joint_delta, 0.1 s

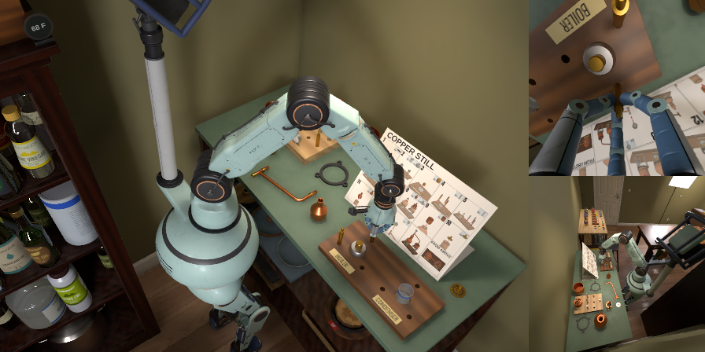R joints 40 33 105 6 38 -76, 378 -319 950, 2 1 -100, 86 51 3, 8, tips 0 -10 146, 12 7 146, -12 7 146. Torso joints 318. Base. Camera -386 -792 2157, 38 54 -75, 82 -57 0

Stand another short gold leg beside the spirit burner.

R500498500500502500504t500497500i503502500m497502500 B500500500
